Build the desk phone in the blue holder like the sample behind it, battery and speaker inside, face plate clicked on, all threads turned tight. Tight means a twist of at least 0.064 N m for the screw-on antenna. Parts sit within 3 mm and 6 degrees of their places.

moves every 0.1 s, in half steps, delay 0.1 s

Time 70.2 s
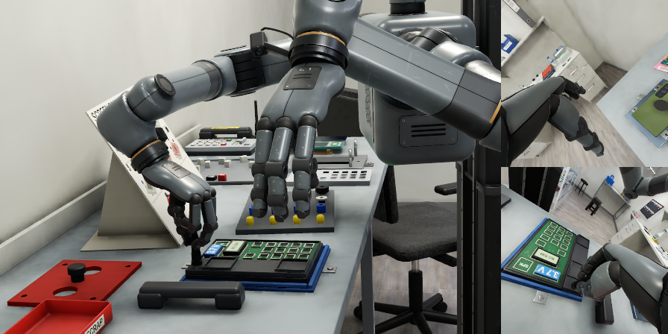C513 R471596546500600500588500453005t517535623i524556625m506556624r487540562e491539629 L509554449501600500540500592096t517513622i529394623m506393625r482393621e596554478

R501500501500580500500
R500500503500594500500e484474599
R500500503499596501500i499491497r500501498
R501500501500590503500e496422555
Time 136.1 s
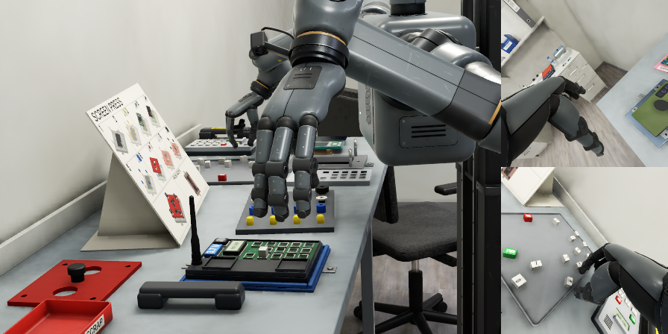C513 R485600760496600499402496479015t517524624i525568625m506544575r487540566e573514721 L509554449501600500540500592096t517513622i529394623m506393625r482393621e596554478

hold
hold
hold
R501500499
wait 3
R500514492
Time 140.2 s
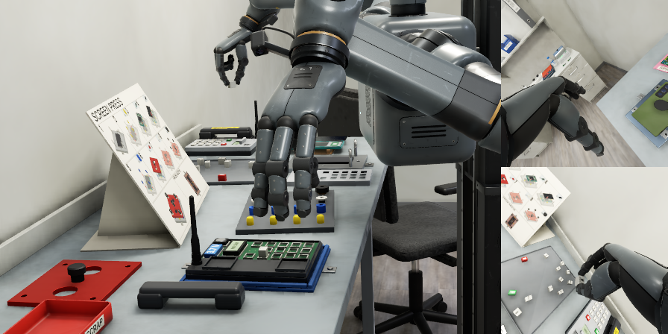C513 R479554750496600499403496478004t516532624i525561625m506544569r487541561e583511717 L509553449501600500540500592096t517513622i529394623m506393625r482393621e596554478

R427492392499492496500
R426500390497494497500
R427500392497494497500
R426500390497494497500
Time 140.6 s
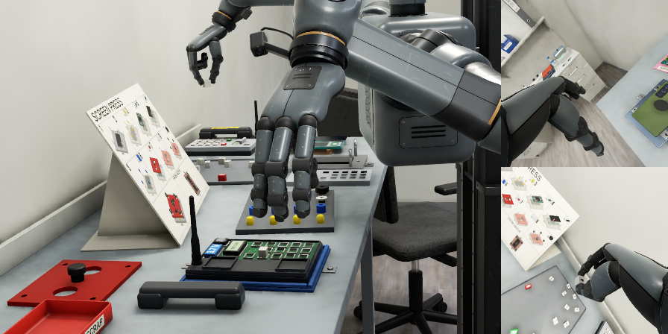C513 R464551726500600497404499474004t516532624i525561625m506544569r487541561e575509719 L509554449501600500540500592096t517513622i529394623m506393625r482393621e596554478

R430502389497494497500
R433502386499492496500
R444500383499490496500
R455500380497490497500
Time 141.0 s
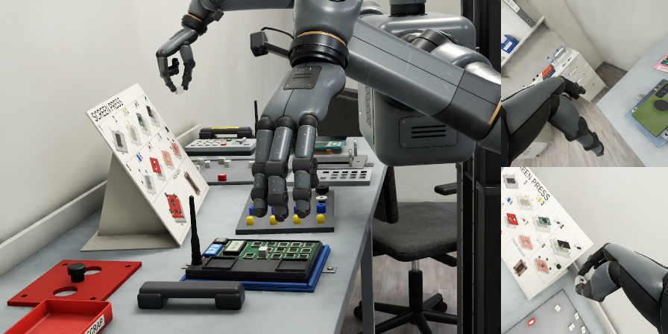C513 R449552702504600496405502468004t516532624i525561625m506544569r487541561e561508721 L509554449501600500540500592096t517513622i529394623m506393625r482393621e596554478

R471500373497490497500
R486498371497488497500e448492491
R502498370499484496500
R513498370499484496500
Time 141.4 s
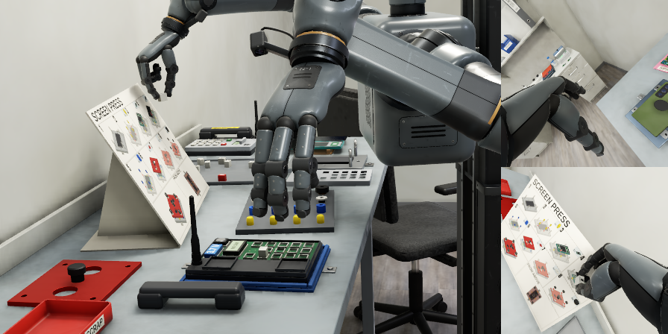C513 R444551675507600494408504460004t516532624i525561625m506544569r487541561e548508720 L509553449501600500540500592096t517513622i529394623m506393625r482393621e596554478

R527502372499484496500
R539500378497482497500
R550498381497482497500
R558500384499482496500
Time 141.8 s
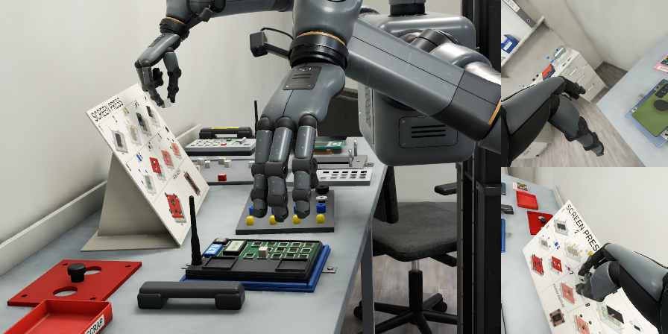C513 R451552647511599495415507448004t516532624i525561625m506544569r487541561e539507717 L509554449501600500540500592096t517513622i529394623m506393625r482393621e596554478

R566500388499482496500e472484483
R573500389499482496500
R578498395499482496500
R581500398499482496500
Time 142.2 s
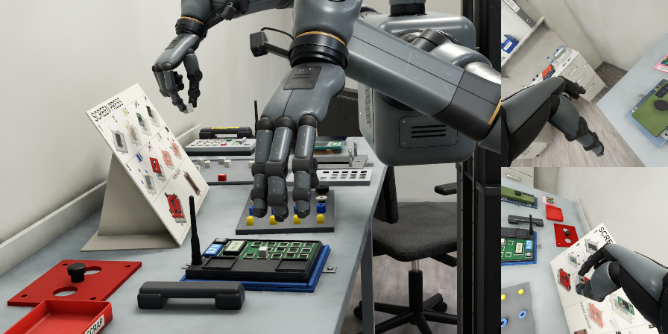C513 R465552623514599496422509438004t516532624i525561625m506544569r487541561e533504714 L509554449501600500540500592096t517513622i529394623m506393625r482393621e596554478

R583500399499482496500
R584500400499482496500
R584498400499480496500e450478457
R584498400499480496500e446474444
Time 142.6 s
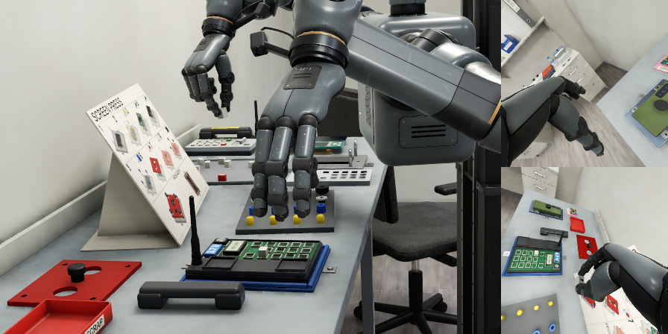C513 R484552602517598498432511428004t516532624i525561625m506544569r487541561e523502708 L509554449501600500540500592096t517513622i529394623m506393625r482393621e596554478

R584500400499482496500e441474434
R584502400500482497500e440476424
R583506402500482497500e443478413
R578514406499482496500e448482407
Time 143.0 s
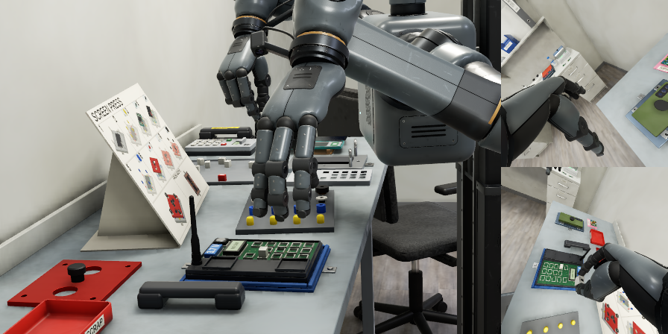C513 R502552580520598502443513419004t516532624i525561625m506544569r487541561e511496693 L509554449501600500540500592096t517513622i529394623m506393625r482393621e596554478

R562528426497488497500
R542544449499492499500
R527552470499494499500
R514558483499496499500
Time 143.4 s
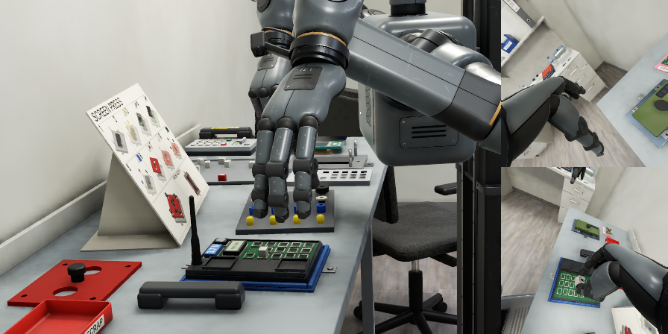C513 R514559565521598504451514414004t516532624i525561625m506544569r487541561e501494676 L509554449501600500540500592096t517513622i529394623m506393625r482393621e596554478

R507560493
R503562497
R503562500e482530487
R501564501e482532487
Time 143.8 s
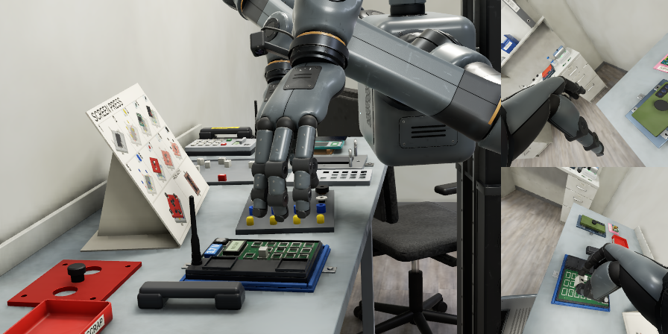C513 R516572564522598503452514413004t516532624i525561625m506544569r487541561e497499671 L509554449501600500540500592096t517513622i529394623m506393625r482393621e596554478

R501564501e482538487
R500564500
R500562500
R500562500
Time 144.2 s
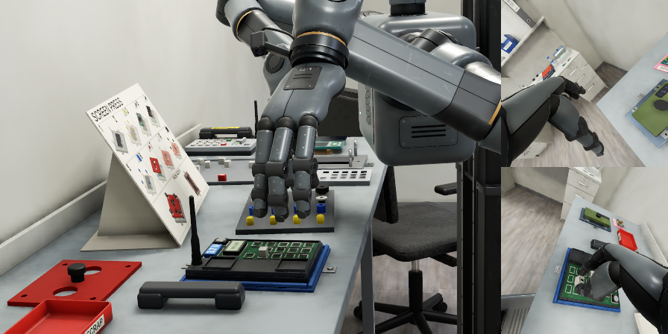C513 R516586564522598503452514414004t516532624i525561625m506544569r487541561e492507668 L509554449501600500540500592096t517513622i529394623m506393625r482393621e596554478

R501560501
R501552501
R501530501
R499512501
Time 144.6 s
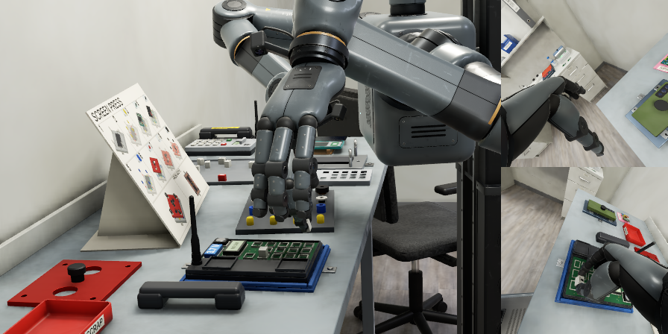C513 R516598564522598503452514414004t516532624i525561625m506544569r487541561e489518666 L509554449501600500540500592096t517513622i529394623m506393625r482393621e596554478

hold
hold
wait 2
R503510500501502496500
R504520501503504494500
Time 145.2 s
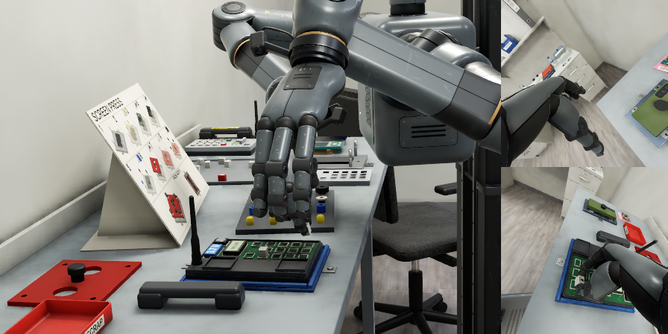C513 R516599564522597503451514414004t516532624i525561625m506544569r487541561e489519666 L509554449501600500540500592096t517513622i529394623m506393625r482393621e596554478

R503522500503504494500
R500518500e499508493
R499512499e499504496
R499508499e499502496
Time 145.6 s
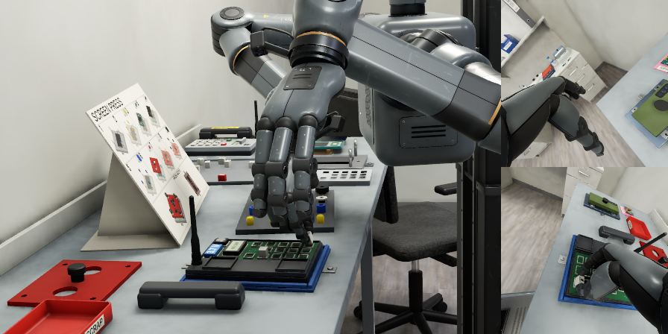C513 R516603564525597504450517415004t516532624i525561625m506544569r487541561e489522665 L509554449501600500540500592096t517513622i529394623m506393625r482393621e596554478

R499506499
R496504499
hold
R496500499
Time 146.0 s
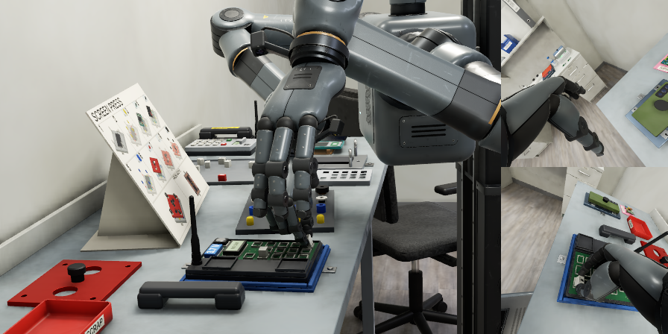C513 R516604563525597504450517415005t516531624i525561625m506544569r487541561e488522664 L509554449501600500540500592096t517513622i529394623m506393625r482393621e596554478

hold
R499502499t501504499
Rt500501500i500499500
Rt500499500i500501500
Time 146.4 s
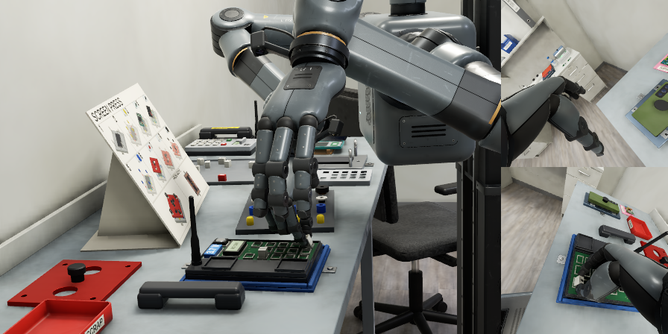C513 R516604563525597504450517415005t516531624i525560625m506544569r487541561e488522664 L509554449501600500540500592096t517513622i529394623m506393625r482393621e596554478

Rt500499500i500502500
R500500500t500498500i500502500
Rt500498500i500503500
Rt500496500i500505500m500500501r500500501
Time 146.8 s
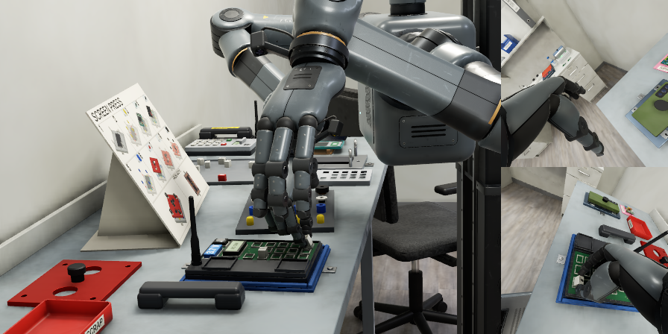C513 R515604563525597504450517415008t516529624i525562625m506544569r487541561e488522664 L509554449501600500540500592096t517513622i529394623m506393625r482393621e596554478

Rm500500503r500499503
Ri501505500m500500504r500499504
Ri500504500m500500504
Rm500500503r500500502
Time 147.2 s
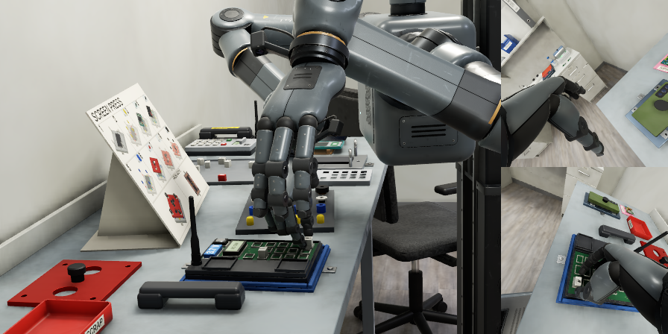C513 R515604563525597504450517415013t516525624i525567625m506544572r487540565e488522664 L509554449501600500540500592096t517513622i529394623m506393625r482393621e596554478

hold
Rt501500500r500500501
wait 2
R497488500i500501501
R496472499t500502500i500499501
R496450499t500504499i500498499
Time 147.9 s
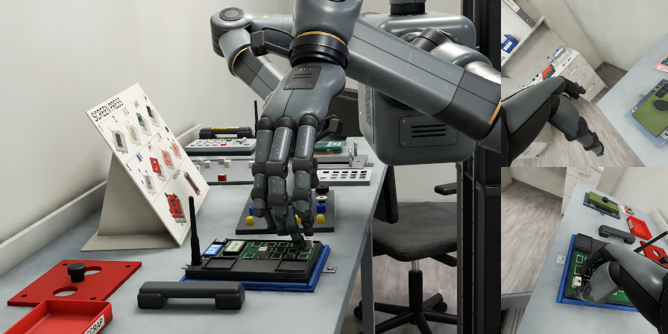C513 R515603563525597504450517415015t517525624i525569625m506544574r487540566e488522664 L509554449501600500540500592096t517513622i529394623m506393625r482393621e596554478

R497430500t500506499i500495499m500500498r500500498
R497402500t500501500i500498500m500500501r500500501
R500382500501500499500t500498500m500500501r500500501e533408518
R499372501501502499500e540410522
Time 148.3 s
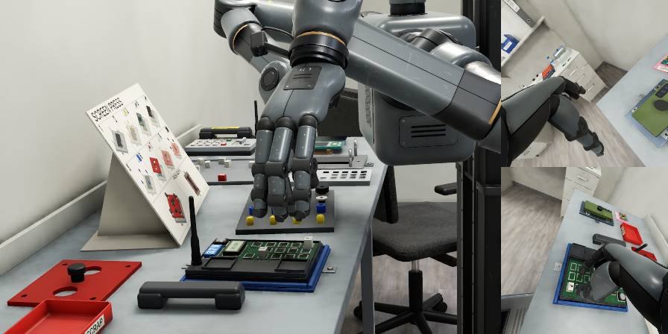C513 R514588563525597504450517415008t517530623i525565625m506544574r487540565e491511667 L509554449501600500540500592096t517513622i529394623m506393625r482393621e596554478

R494372506e541428529
R475382523500506500500e540450548
R451402544500510503500e540472565
R424438566500516503500e542494577
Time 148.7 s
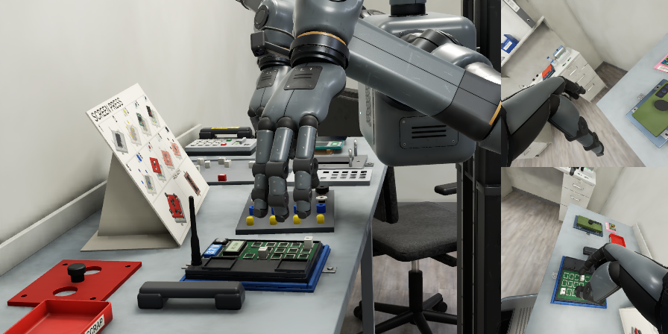C513 R512562565525597503448517416011t517527623i525566625m506544575r487540567e500495674 L509554449501600500540500592096t517513622i529394623m506393625r482393621e596554478

R409472581500520503500e542510580
R402492586500522506500
R400498587500522506500
R405500586501522504500
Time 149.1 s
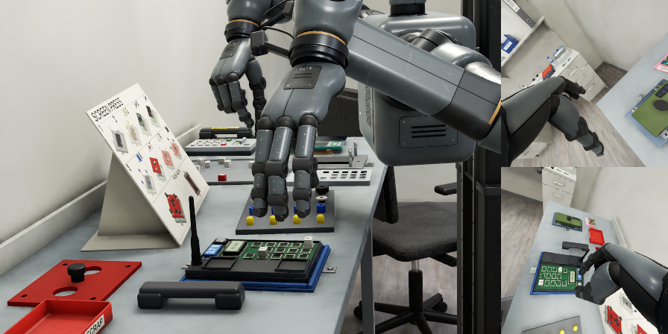C513 R494553581523597499437514424012t517527623i525566625m506544575r487540567e509496691 L509553449501600500540500592096t517513622i529394623m506393625r482393621e596554478

R403502587501522504500
R405502588501524507500e537514542
R407500588501524507500e536510535
R412500593501524507500e533510529
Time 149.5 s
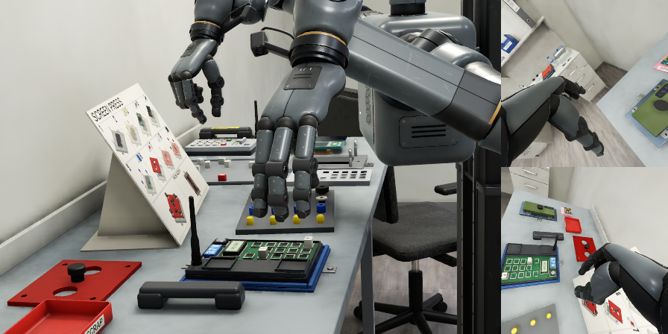C513 R473553599519598496424512436012t517527623i525566625m506544575r487540567e517500702 L509554449501600500540500592096t517513622i529394623m506393625r482393621e596554478

R417502598503524506500
R424500605501524507500
R433500611501526507500
R443500615503528506500
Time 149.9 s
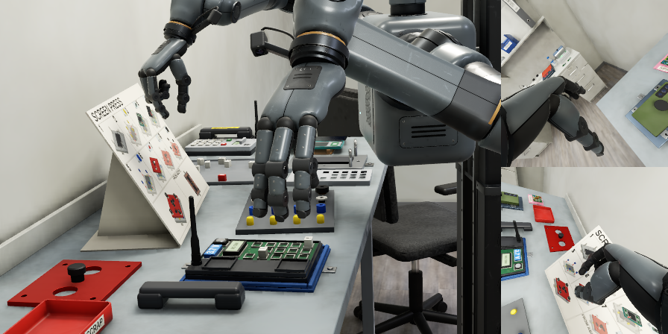C513 R455553620514599494414509450012t517527623i525566625m506544575r487540567e524503709 L509554449501600500540500592096t517513622i529394623m506393625r482393621e596554478

R454500618503528506500
R467500622504528507500
R480500626504528507500
R494498629504528507500
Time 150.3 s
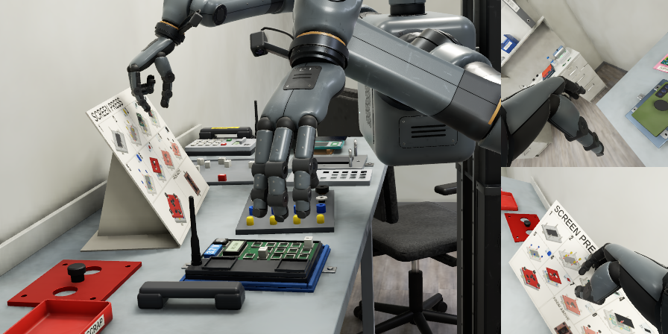C513 R445553646508599493405505470012t517527623i525566625m506544575r487540567e534506715 L509554449501600500540500592096t517513622i529394623m506393625r482393621e596554478

R505498629504528507500
R517500626506528506500
R524500624504528504500
R528500623504526504500
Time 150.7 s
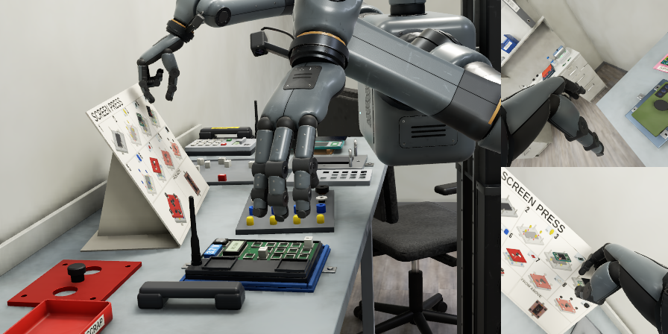C513 R445553674502600495400501490012t517527623i525566625m506544575r487540567e550508720 L509554449501600500540500592096t517513622i529394623m506393625r482393621e596554478

R529500624504526504500
R531506623507526504500
R528516617506526503500e551510500
R521532590504520501500
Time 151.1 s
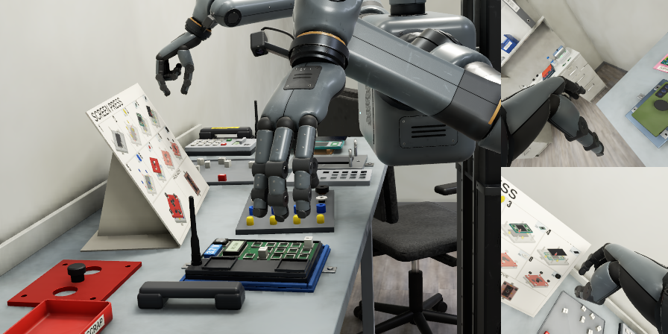C513 R451553701497600498401498510012t517527623i525566625m506544575r487540567e565509721 L509554449501600500540500592096t517513622i529394623m506393625r482393621e596554478

R513544561503512503500
R509556537503508500500
R506558520503506500500
R503560508
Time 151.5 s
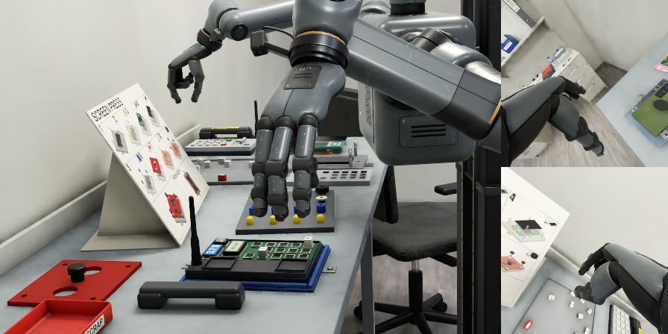C513 R454562716496600500402496521012t517527623i525566625m506544575r487540567e570510720 L509554449501600500540500592096t517513622i529394623m506393625r482393621e596554478

R501562504
R500562500
R500562500
R501562499
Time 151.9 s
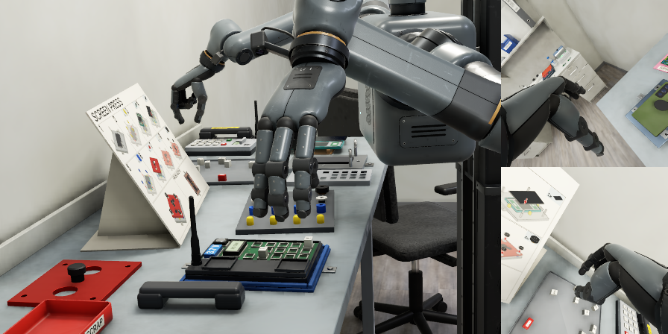C513 R455575718496600501403496522012t517527623i525566625m506544575r487540567e569510721 L509554449501600500540500592096t517513622i529394623m506393625r482393621e596554478

R501564501
R500564500
R500562500
R500558500
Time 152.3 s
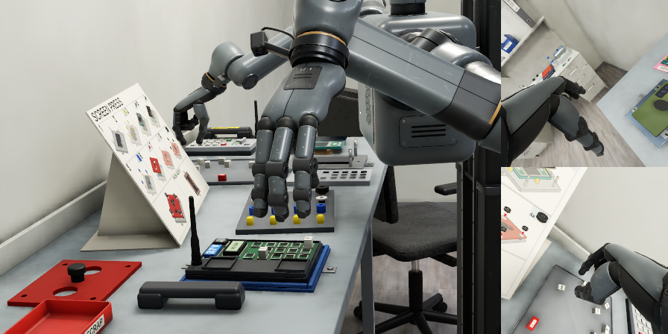C513 R455589718496600501403496522012t517527623i525566625m506544575r487540567e565511721 L509554449501600500540500592096t517513622i529394623m506393625r482393621e596554478

R501552501
R501532501
hold
hold
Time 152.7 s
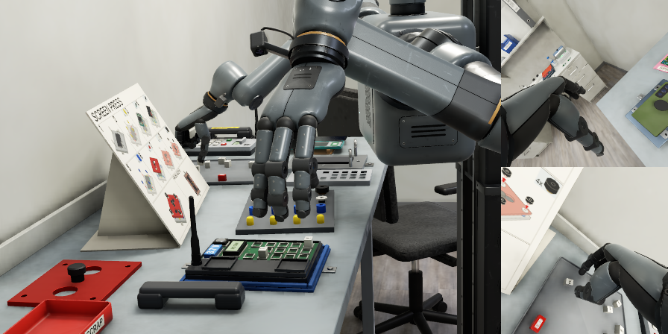C513 R455600718496600501403496522012t517527623i525566625m506544575r487540567e561512722 L509554449501600500540500592096t517513622i529394623m506393625r482393621e596554478

hold
hold
hold
R497514492
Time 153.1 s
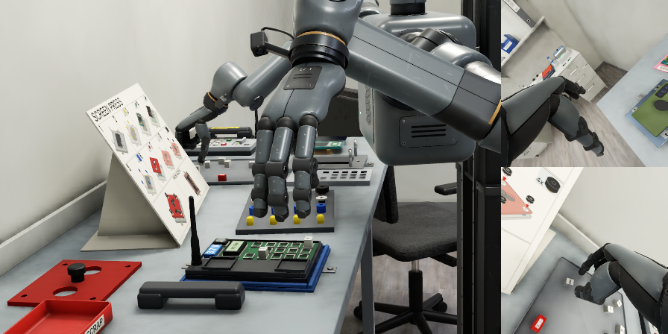C513 R455600718496600501403496522012t517527623i525566625m506544575r487540567e561512722 L509554449501600500540500592096t517513622i529394623m506393625r482393621e596554478

R494526486
R494530489
R496526493499498501500
R500524497
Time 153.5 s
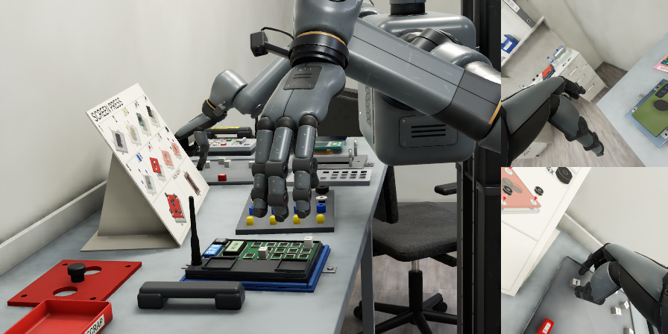C513 R454604716496600501403496522012t517527623i525566625m506544575r487540567e558514722 L509554449501600500540500592096t517513622i529394623m506393625r482393621e596554478

R501520499
R500512500
hold
hold
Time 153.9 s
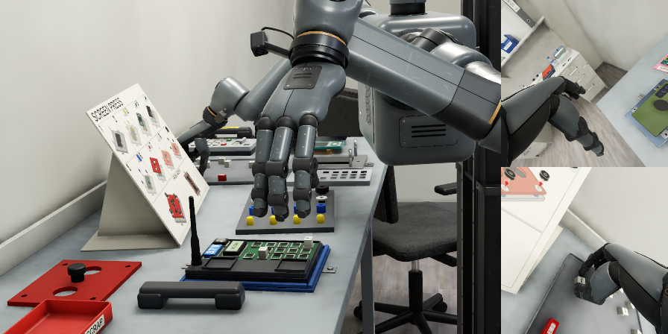C513 R454608715496600500402496521012t517527623i525566625m506544575r487540567e556515723 L509554449501600500540500592096t517513622i529394623m506393625r482393621e596554478

hold
Rt500504501i500494500
hold
Rt500504500i500494499
Rt500506500i500493500
Rt500506500
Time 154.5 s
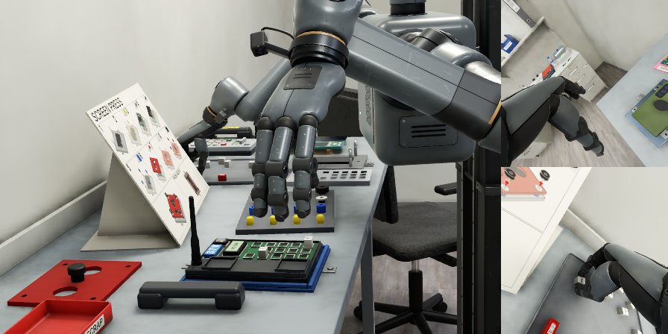C513 R454608715496600500402496521005t517530624i525560625m506544575r487540567e556515723 L509554449501600500540500592096t517513622i529394623m506393625r482393621e596554478

Ri500495500
Rt501503499i500496498m500500499r500500499
Rt501504498m500500497r500500497
hold
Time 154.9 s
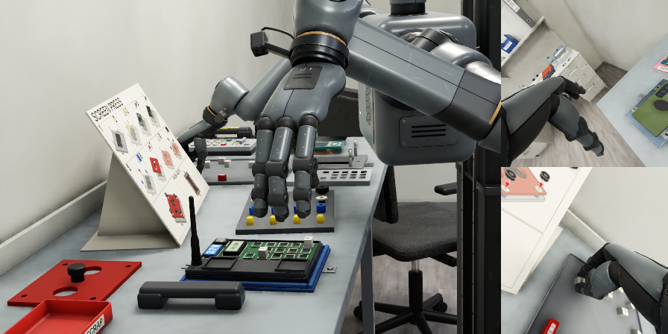C513 R454608715496600500402496521002t517532625i524557626m506544575r487540567e556515723 L509554449501600500540500592096t517513622i529394623m506393625r482393621e596554478

Rm500500497r500500497
Rm500500497r500500497
hold
hold
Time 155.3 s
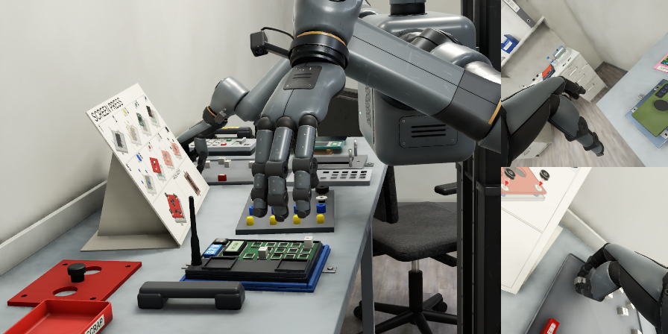C513 R454608715496600500402496521002t517533624i524557625m506544571r487541563e556515723 L509554449501600500540500592096t517513622i529394623m506393625r482393621e596554478

R499480501
R499456501
R500434500
R500416497
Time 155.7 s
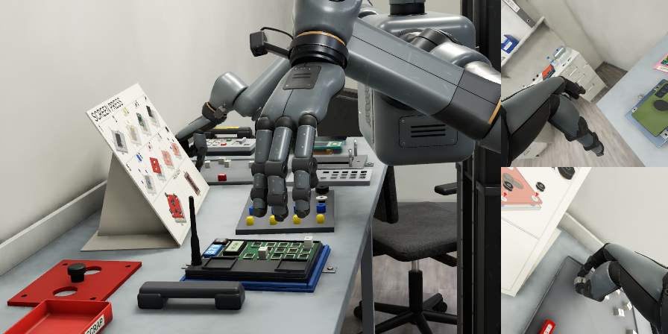C513 R453604716496600500402496521001t517533624i524557625m506544570r487540562e558514722 L509554449501600500540500592096t517513622i529394623m506393625r482393621e596554478

R500396497
R500382494501496499500e540492494
R500384472500484497500e531500497
R502398443499472496500e517498497
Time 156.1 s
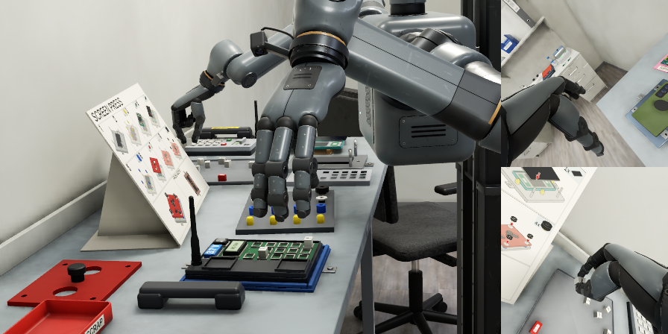C513 R453582715495600501402495521001t517533624i524557625m506544570r487540562e566511721 L509554449501600500540500592096t517513622i529394623m506393625r482393621e596554478

R504430414499456496500e501496499
R506466391497444494500
R505486381497438494500
R505496378497436494500
